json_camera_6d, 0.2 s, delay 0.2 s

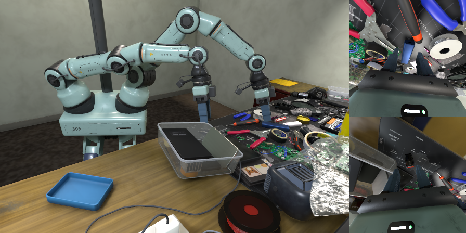R 114 3 833, 14 95 27, 33 -31 89, 43. L 379 -3 918, 31 91 27, 35 -38 86, 48. Camera 1257, 3 -91 -42
{"right": {"position": [0.114, 0.003, 0.833], "rotation": [-0.932, 0.033, 0.360, 0.334, -0.305, 0.892], "gripper": 0.043}, "left": {"position": [0.379, -0.003, 0.918], "rotation": [-0.881, 0.173, 0.440, 0.353, -0.377, 0.856], "gripper": 0.048}}

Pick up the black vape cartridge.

{"right": {"position": [0.104, 0.017, 0.838], "rotation": [-0.937, -0.002, 0.350, 0.331, -0.337, 0.882], "gripper": 0.043}, "left": {"position": [0.380, -0.001, 0.918], "rotation": [-0.882, 0.171, 0.439, 0.353, -0.377, 0.856], "gripper": 0.048}}
